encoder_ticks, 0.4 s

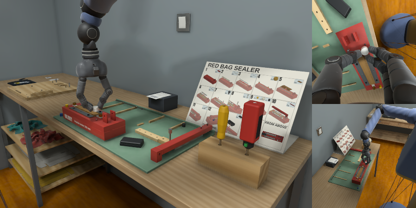R joints 85 28 -114 120 -69 -17 12, 553 -76 132, 1 0 -100, -98 21 -1, 15, tips 0 -18 176, 15 20 178, -15 17 178. Torso joints 898. Camera 261 -917 406, 54 79 -30, 82 -57 0
3020,2368,750,3417,1263,1850,2188,15,0,-18,176,15,20,178,-15,17,178,898

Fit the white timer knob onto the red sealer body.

3002,2368,746,3402,1273,1844,2180,11,0,-16,176,15,17,177,-15,17,178,898
